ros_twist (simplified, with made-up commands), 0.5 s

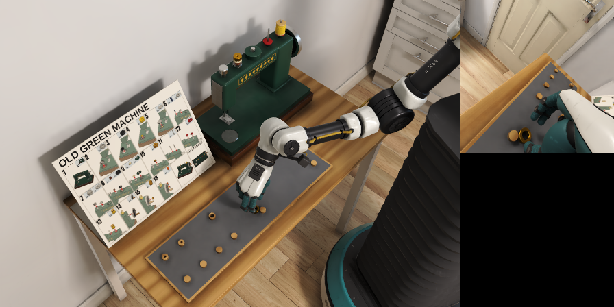R 545 -220 53, 2 2 -100, 84 55 3, 34, tips 15 23 124, 23 71 126, 6 71 125, -10 40 66, -21 39 60. Base. Camera 883 413 1222, -23 -56 -80, -93 37 0

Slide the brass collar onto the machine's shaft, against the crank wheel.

twist: {linear: {x: 0.001, y: 0.000, z: -0.014}, angular: {x: 0.00, y: 0.00, z: 0.00}}
gripper: {position: 0.034}
thumb: {thumb_x: 0.000, thumb_y: 0.000, thumb_z: 0.000}
index: {index_x: 0.000, index_y: 0.000, index_z: 0.000}
middle: {middle_x: 0.000, middle_y: 0.000, middle_z: 0.000}
ring: {ring_x: 0.000, ring_y: 0.000, ring_z: 0.000}
little: {little_x: 0.000, little_y: 0.000, little_z: 0.000}
cmd_vel: {linear: {x: 0.000, y: 0.000}, angular: {z: 0.000}}
